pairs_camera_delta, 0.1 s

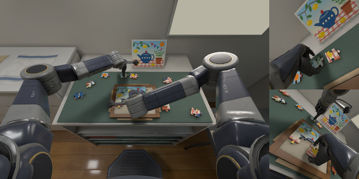R -9 81 607, 1 57 82, -2 -82 57, 28, tips 15 17 124, 15 76 125, 6 43 69, -10 41 61, -22 40 55. L -73 -126 772, 0 57 82, -6 82 -56, 32, tips 15 -15 124, 15 -79 126, 6 -44 74, -10 -40 66, -21 -39 59. Base. Head 0 54. Camera 606, 0 -58 -81

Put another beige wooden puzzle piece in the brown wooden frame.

R: position x=-50 y=+9 z=-2 rotation rx=-0.1 ry=-2.0 rz=-2.4 grip=-15 thumb thumb_x=+1 thumb_y=+4 thumb_z=+0 index index_x=+0 index_y=-4 index_z=-1 middle middle_x=+0 middle_y=+0 middle_z=+0 ring ring_x=+0 ring_y=+0 ring_z=+0 little little_x=+0 little_y=+0 little_z=+0 | L: position x=-1 y=+0 z=+4 rotation rx=+0.2 ry=+0.0 rz=+0.0 grip=+1 thumb thumb_x=+0 thumb_y=-1 thumb_z=+0 index index_x=+0 index_y=+0 index_z=+0 middle middle_x=+0 middle_y=+0 middle_z=+0 ring ring_x=+0 ring_y=+0 ring_z=+0 little little_x=+0 little_y=+0 little_z=+0 | base forward=+0 left=+0 turn_left=+0.0
